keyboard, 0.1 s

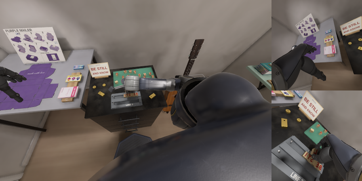R -70 547 360, 0 100 0, -34 0 94, 10, tips 15 28 125, 15 63 126, 7 44 66, -10 41 59, -21 41 54. L -470 305 207, 0 100 0, 51 0 -86, 96, tips 15 12 123, 21 -106 124, 4 -106 125, -13 -107 122, -28 -104 102. Base. Head -31 57. Camera 1446, 0 84 54, 100 0 0

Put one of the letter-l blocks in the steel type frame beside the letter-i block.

R> a7 f2 s5 e2 x10 L> a1
